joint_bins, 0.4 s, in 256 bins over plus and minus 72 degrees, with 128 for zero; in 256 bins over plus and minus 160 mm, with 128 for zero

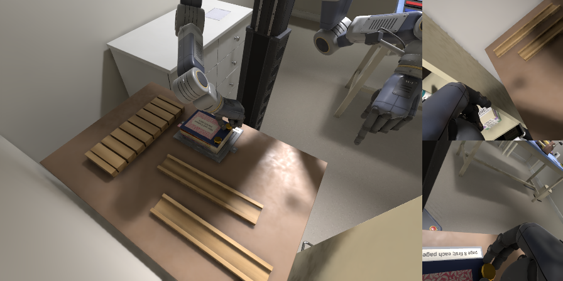R joints -32 44 -16 40 49 -95 -109, 352 145 70, -3 3 -100, -87 49 4, 18, tips 16 30 124, 24 64 125, 7 64 125, -10 40 64, -21 39 58. L joints -30 -29 97 114 58 -88 -42, 230 470 190, 0 0 -100, -99 -11 0, 63, tips 15 7 124, 15 -99 126, 6 -44 74, -10 -40 66, -21 -39 59. Torso joints 752. Base. Camera 742 383 571, -48 -38 -79, -63 77 1

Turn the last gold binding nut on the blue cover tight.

132 91 139 181 113 161 198 7 128 128 128 128 127 128 127 127 128 128 128 126 128 129 127 128 128 128 128 128 128 128 167 128 128 128 128 128 128 128 128 128 128 128 128 128 128 128 128 128 128 128
